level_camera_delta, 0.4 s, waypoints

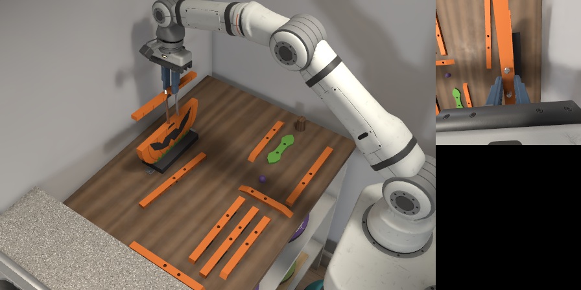R -128 930 1094, -4 99 -14, -82 5 57, 19. Base. Camera 1168, 0 73 68, 100 0 0

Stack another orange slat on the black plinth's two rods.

R501501502464501531490 B500500500
